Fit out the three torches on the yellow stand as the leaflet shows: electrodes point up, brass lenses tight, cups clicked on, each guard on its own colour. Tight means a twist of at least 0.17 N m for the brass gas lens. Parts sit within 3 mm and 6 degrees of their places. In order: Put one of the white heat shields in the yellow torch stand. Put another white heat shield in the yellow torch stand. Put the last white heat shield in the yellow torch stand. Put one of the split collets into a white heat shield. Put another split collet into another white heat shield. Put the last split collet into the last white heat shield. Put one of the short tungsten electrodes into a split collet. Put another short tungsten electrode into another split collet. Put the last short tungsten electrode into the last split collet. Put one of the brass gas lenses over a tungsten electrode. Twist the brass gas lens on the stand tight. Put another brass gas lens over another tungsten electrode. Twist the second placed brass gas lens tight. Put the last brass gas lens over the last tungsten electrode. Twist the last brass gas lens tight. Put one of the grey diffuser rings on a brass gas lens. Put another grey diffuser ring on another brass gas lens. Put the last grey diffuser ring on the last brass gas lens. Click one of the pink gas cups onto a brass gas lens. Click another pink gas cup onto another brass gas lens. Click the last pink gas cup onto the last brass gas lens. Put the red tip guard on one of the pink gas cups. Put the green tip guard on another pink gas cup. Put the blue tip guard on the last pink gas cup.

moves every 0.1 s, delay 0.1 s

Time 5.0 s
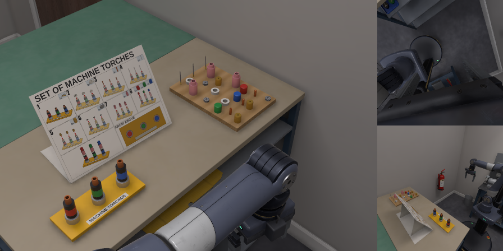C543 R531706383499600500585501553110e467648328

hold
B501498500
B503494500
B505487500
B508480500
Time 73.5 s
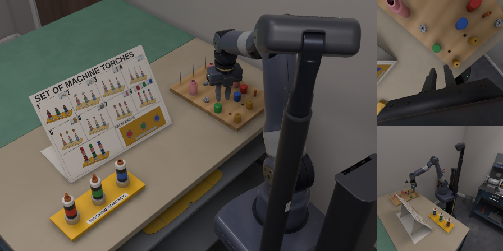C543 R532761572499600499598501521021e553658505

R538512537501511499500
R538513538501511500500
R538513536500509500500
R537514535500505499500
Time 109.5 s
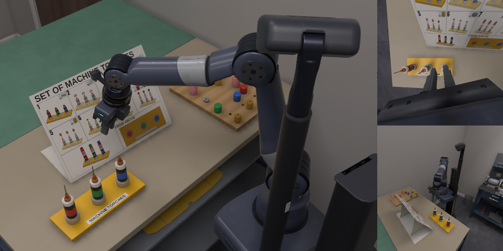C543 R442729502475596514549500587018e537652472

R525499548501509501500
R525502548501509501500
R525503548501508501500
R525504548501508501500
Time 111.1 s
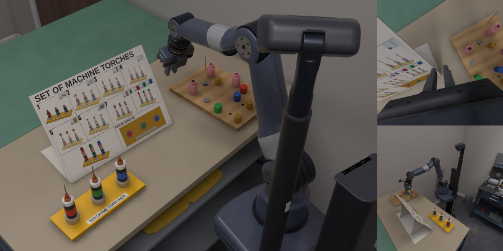C543 R485741585481594530585500552018e540659502

R524512546502509501500
R525513546501508500500
R524513545501508500500
R524514545502508501500
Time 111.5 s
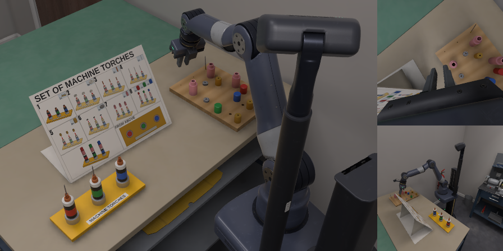C543 R497748608485593533592500540018e540667515

R524515546502508501500
R524514545502508500500
R524515545502508500500
R524516544501506500500
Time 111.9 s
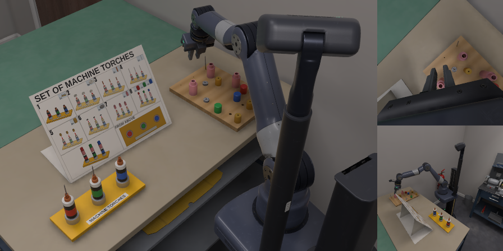C543 R508755628489592537596500528018e541679528

R523517543501504500500
R518515535
R513512524
R508508513
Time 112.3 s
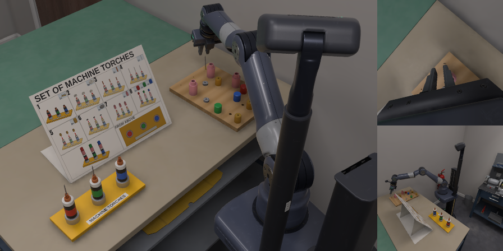C543 R515762642490592537597500525018e543693540

R503503504
hold
R500499499
hold
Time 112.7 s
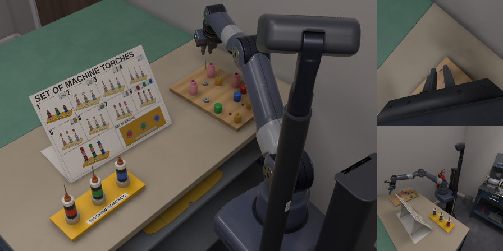C543 R517763644490592538597500525018e543695541

hold
R500503499
R500510499
R500516499
R500518499
R500515500
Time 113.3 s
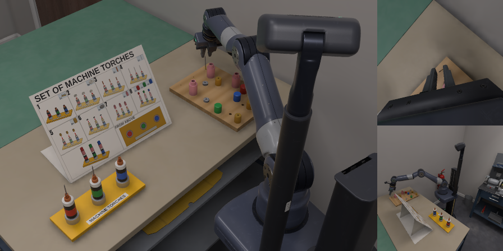C543 R517769644490592538597500525018e543697542

R500511499
R501506499
hold
R501500499
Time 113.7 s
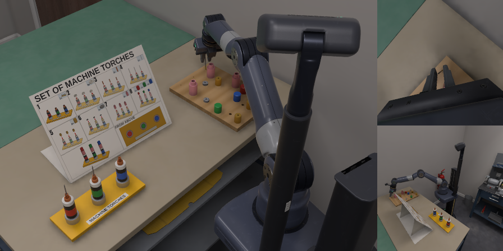C543 R517773645490592538597500525018e543698542

hold
hold
R500499499500500500482
hold
hold
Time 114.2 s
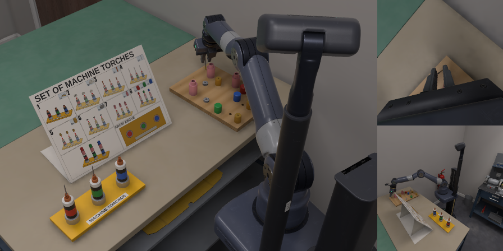C543 R516773644490592538597500525007e543698542

hold
R501498499
R501492499
R500485499
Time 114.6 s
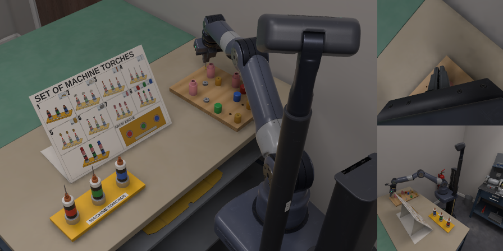C543 R517772644490592538597500525002e543697542

R498480495
R495478487
R489475473500497500500
R483476461500495500500
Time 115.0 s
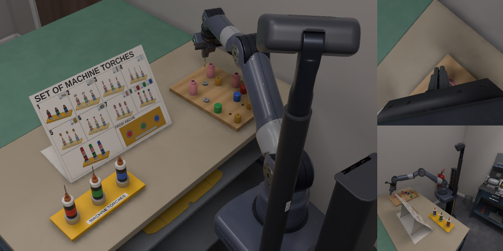C543 R514763639489592538596500527002e543688537

R480480455500494500500
R480483453500493500500
R480485453500492500500
R479486453500492500500
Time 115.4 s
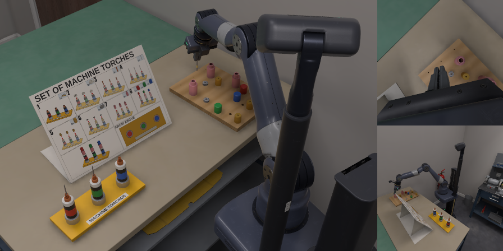C543 R504755619486592537593500537002e541672522

R479486452499493500500
R480487452499493501500
R479488452500492501500
R479488452500492500500
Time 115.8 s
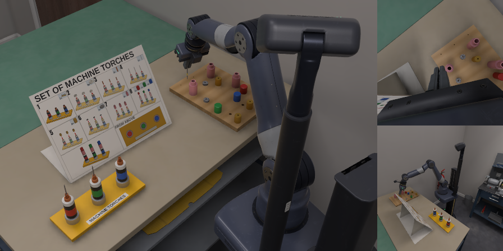C543 R493749596480591536587500548002e541662508

R479489453500492500500
R479490452499492500500
R479490451499492500500
R479490452500492500500
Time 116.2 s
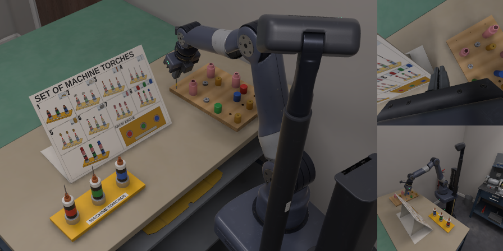C543 R484745578477592533582500557002e542656495

R479490452500492501500
R479490452500492501500
R480491453500492500500
R479492451499492500500
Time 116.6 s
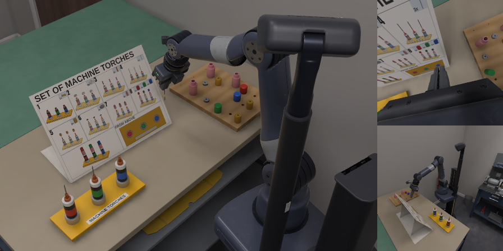C543 R474741557473591531575499567002e544652483

R479493452499492501500
R479493453500492501500
R479493452500492500500
R479493452499492500500
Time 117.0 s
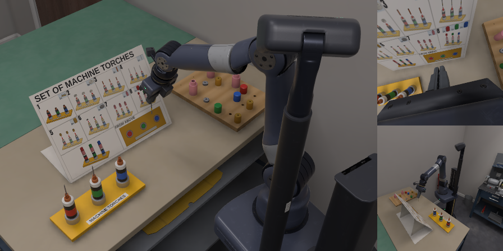C543 R465738536469591528566499575002e547650475

R479493452499492501500
R479494452500492501500
R479496452500492500500
R478497451499492500500
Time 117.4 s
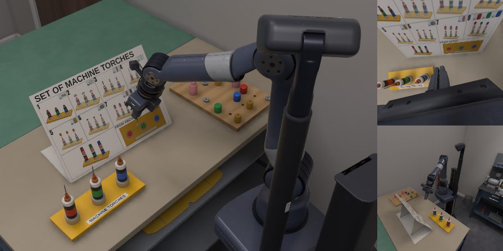C543 R455736515466591524557499582002e547649470

R479498452499494501500
R481501456
R486504467500498500500
R492506481
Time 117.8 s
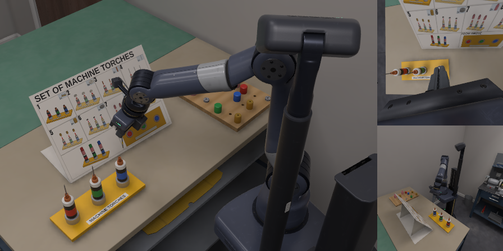C543 R446736496465591522552499585002e544650467

R497505492
R500502498
hold
hold
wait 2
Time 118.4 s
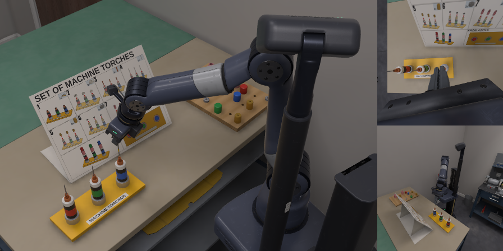C543 R445738494465591522552500586002e543650467

hold
R501500501
R501502502
R501504502
R501505501
R501504500
R501504500
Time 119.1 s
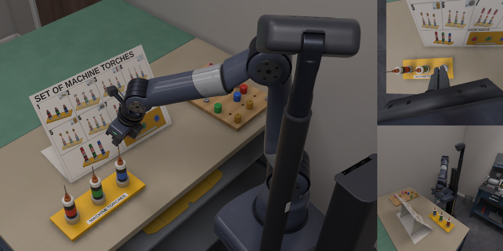C543 R445740494465591522552500586002e542650467

R501503500
R501503500
R501504500
R501505501
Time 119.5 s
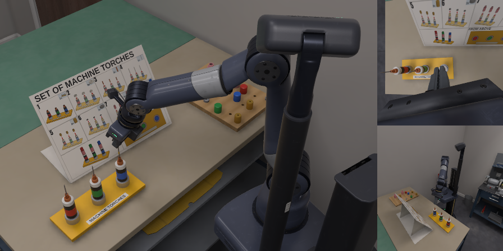C543 R445741494465591522552500586002e541650468

R501505501
R502505500
R501505500
R501504500
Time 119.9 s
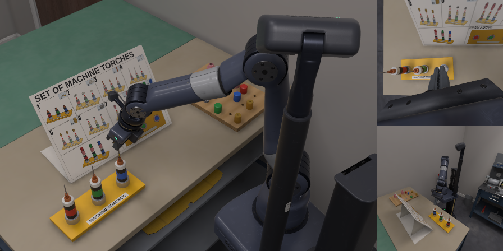C543 R445744494465591522552500586002e540651468

R501505500
R501505500
R501505500
R501505501
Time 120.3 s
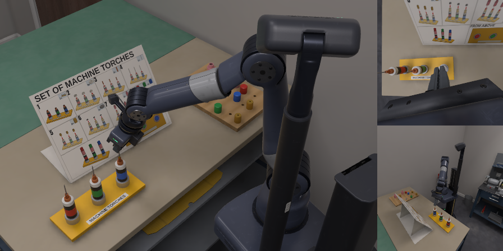C543 R445746494465591522552500586002e538651468

R501505501
R502505500
R502505500
R501505500
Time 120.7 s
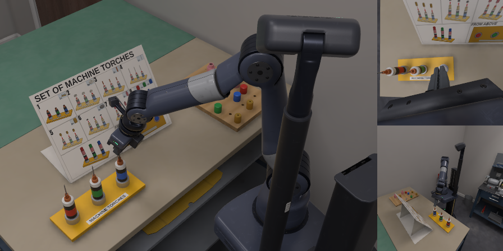C543 R445749494465591522552500586002e537651468

R501504501
R501504500
R501503500
hold
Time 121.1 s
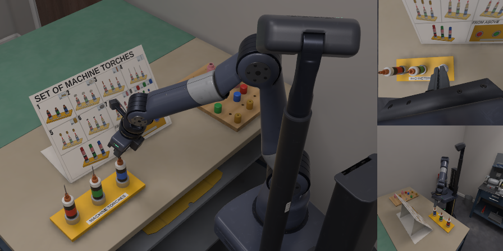C543 R445751494465591522552500586002e536652468

hold
R501501501499500500513
hold
hold
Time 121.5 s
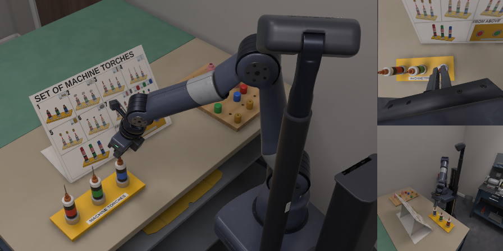C543 R445752494465591521552500586015e536652469

hold
hold
hold
R501494500500500500521
R501486500
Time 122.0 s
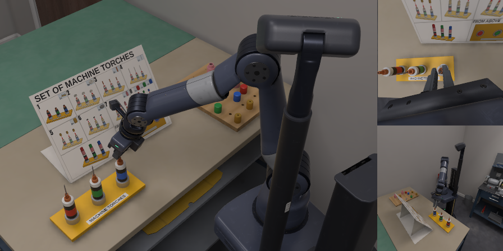C543 R445751494465591521552500586015e536652468

R503475503
R505463507
R511461517500502500500
R519466529499505499500
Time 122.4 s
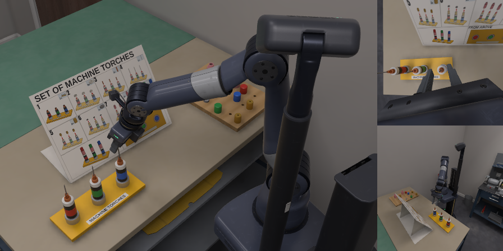C543 R447737498465591521553500585036e544649468

R525476538498507497500
R528486543498508496500
R529495544498509496500
R531501546497509496500
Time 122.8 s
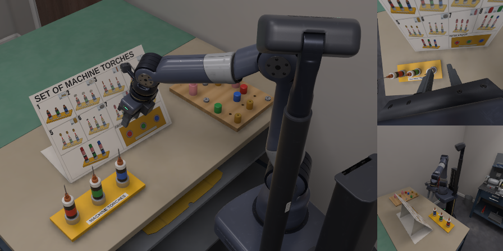C543 R457730513471593522561500580036e550649470

R530505545497509496500
R530507545497509496500
R530509543497509496500
R529511543498509496500
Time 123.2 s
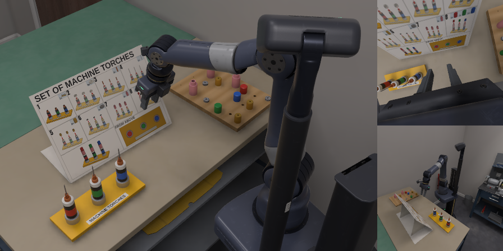C543 R471732532479596520571501571036e549649475

R529512543498509496500
R529514543497510497500
R529515543496510497500
R529515543497509497500
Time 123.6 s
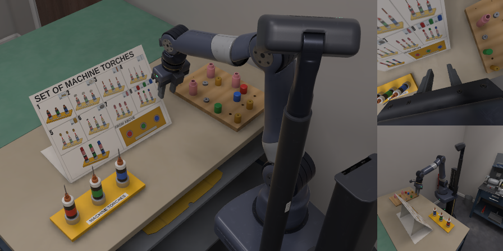C543 R485739553487598517581501559036e546651484

R529516543497508497500
R529517542497509497500
R528517542496509497500
R528517541496509498500
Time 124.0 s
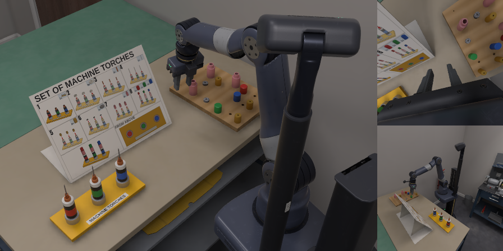C543 R496745570492599513587500549036e543656497

R527518540497508498500
R527519540497508498500
R527520540497509498500
R527520541496509498500
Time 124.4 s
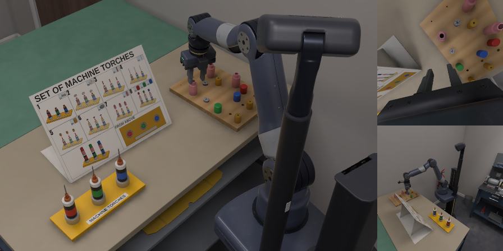C543 R508754588496600507593501537036e543665513

R526520540496508498500
R527522540496508498500
R526523539497507499500
R525523538499505500500
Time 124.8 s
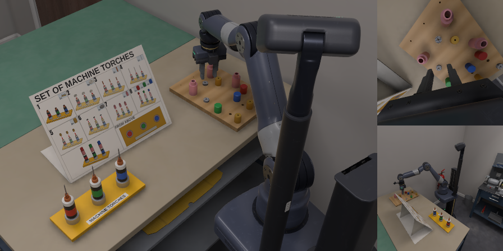C543 R520763605500600501597500526036e544679529

R521520532500502500500
R514516521
R508510511
R503505504
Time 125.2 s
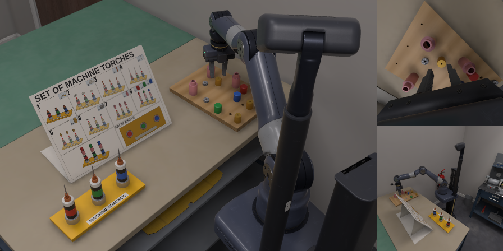C543 R528772617499600500597501523036e546689538

hold
hold
R501499499
hold
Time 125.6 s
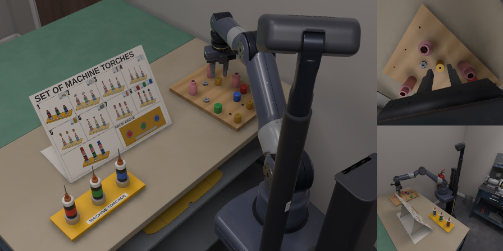C543 R528773618499600500597500523036e546689538

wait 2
R500502499
R500507499
R500512499
R501514500
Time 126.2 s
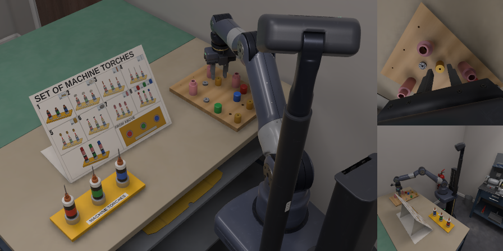C543 R528776618500600500597500523036e546690539

R501511500
R501507499
R500504499
R500502499
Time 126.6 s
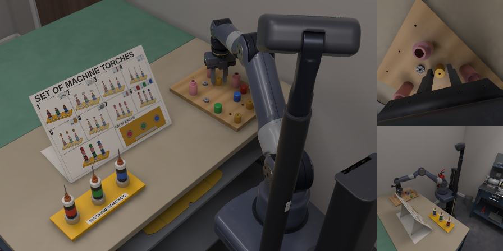C543 R528780618499600500597500523036e546692540

hold
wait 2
R501499499500500500464
hold
hold
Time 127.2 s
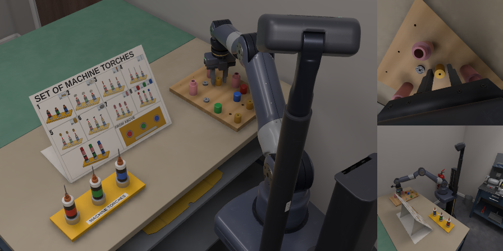C543 R528780618499600500597500523029e546692540

hold
hold
hold
R498496497
R496489493
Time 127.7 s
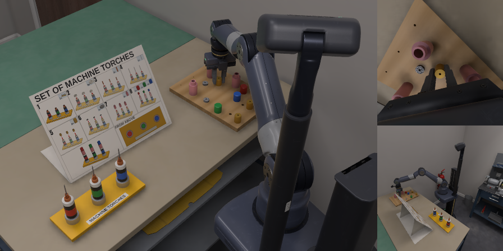C543 R528780617499600500597500523024e546691539

R489482483500497500500
R480479470500492500500
R473479461500487499500
R472481458500484500500
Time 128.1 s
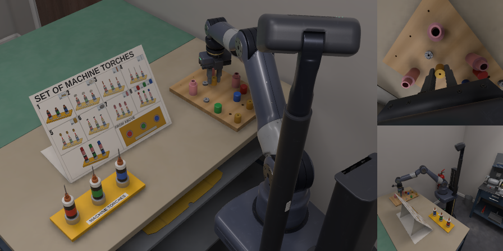C543 R518771604500600501593500537024e543681531

R471483457499482500500
R472484458499482500500
R471484457500481500500
R471484457500481500500
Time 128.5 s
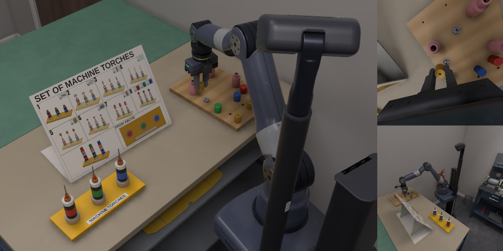C543 R506765588500600500581500558024e539670518

R471485457499481500500
R471485457499480500500
R472486457500481500500
R471486457500481500500
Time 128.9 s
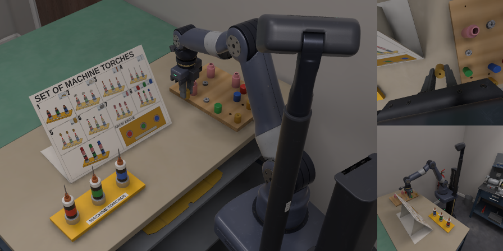C543 R493759570500600500561500579024e535663506

R471487458499481500500
R471487457499481501500
R472487457500481501500
R471487458500481500500
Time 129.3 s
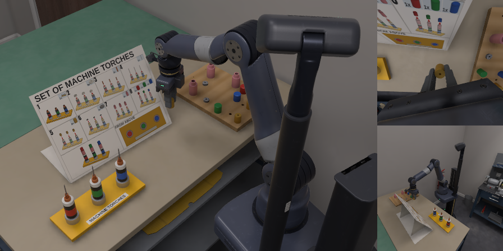C543 R480753551500600500535500594024e533659495

R471488458499481500500
R471488458499481500500
R471488457500481500500
R471488458500481501500
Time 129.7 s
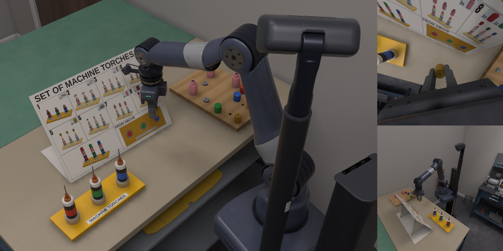C543 R466748533501600500507500600024e530657487

R471489457499480501500
R472489458499481500500
R471489458500481500500
R470490457500481500500
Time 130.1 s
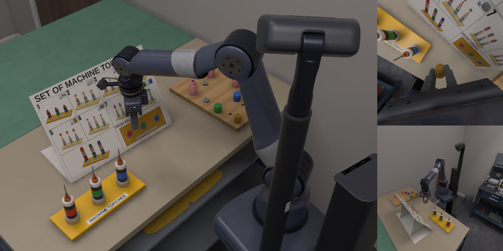C543 R453744514500600500477500597024e526657481

R471490456500480500500
R471490458499481501500
R471491458499481501500
R471491457500480500500
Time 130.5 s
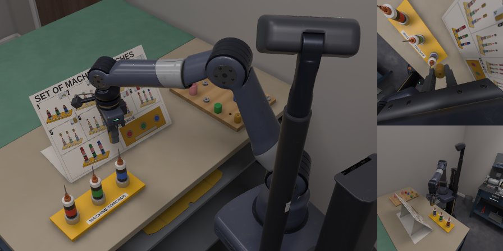C543 R439740496500600500450500587024e519660475

R470492456500480500500
R470493457500481501500
R471494458499482501500
R471495458499484500500
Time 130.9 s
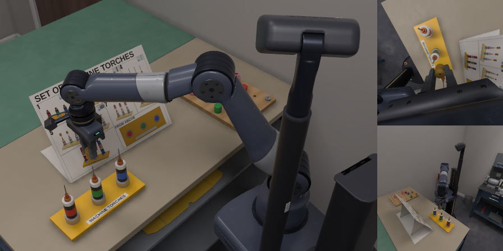C543 R425737477500600500427500568024e509666468

R471498459500488500500
R474502461
R482508471
R490515484
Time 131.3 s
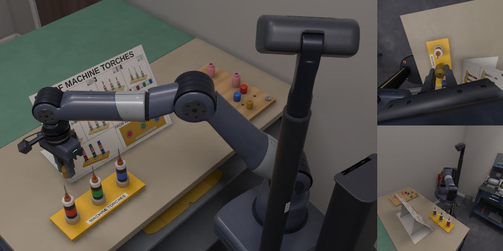C543 R414739460501600500420500560024e499675462

R497518496
R501517500
R502513500
R501506500
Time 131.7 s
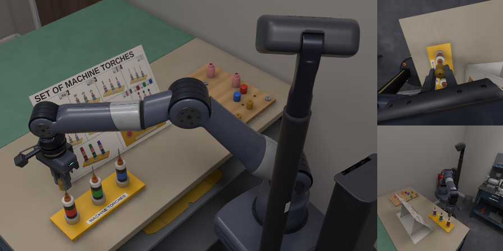C543 R413746459500600500420500560024e497676461

hold
hold
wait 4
R502498501
R503498501
